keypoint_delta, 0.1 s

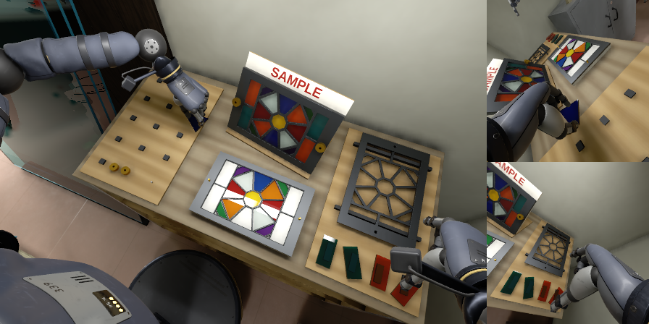R 277 458 47, 0 100 0, 54 0 84, 72, tips 15 -12 123, 15 106 124, 6 44 74, -10 40 66, -21 39 60. L -159 635 435, 0 100 1, -79 -1 62, 21, tips 15 -21 124, 15 -69 125, 6 -45 63, -10 -42 56, -22 -42 51. Base. Camera 708, -2 91 42, 100 3 0

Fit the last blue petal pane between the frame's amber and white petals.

R500500500503500504498500496t500500500i500500500m500500500r500500500l500500500 L530499442517500494483500504t501489498i501511498m500500500r500500500l501501500 B500500500
